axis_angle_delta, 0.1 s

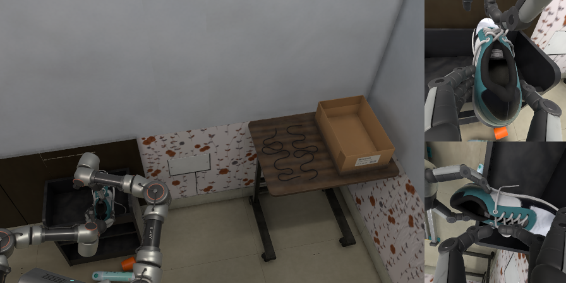R 654 -206 546, -2 0 -100, 99 12 -2, 8, tips 0 -14 129, 23 103 129, 0 12 130, -23 102 129. L 603 -184 470, 84 -34 -43, -38 -93 0, 74, tips 0 48 145, 23 -41 147, 0 -43 147, -23 -47 147. Base. Camera -541 -318 2212, 60 -22 -77, -36 -93 -2

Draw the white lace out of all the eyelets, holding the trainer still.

right position: 0.0 0.1 -0.8; rotation: 0.91 0.00 -0.41 0.1; gripper: 0.9; thumb: 0.0 0.0 0.0; index: 0.0 -0.1 0.0; middle: 0.0 0.0 0.0; ring: 0.0 0.0 0.0
left position: 0.0 0.0 -0.1; rotation: 0.94 -0.19 -0.27 0.2; gripper: 5.9; thumb: 0.0 -2.6 -0.3; index: 0.0 1.2 -0.2; middle: 0.0 1.5 -0.1; ring: 0.0 1.2 0.0
base: 0.0 0.0 0.0
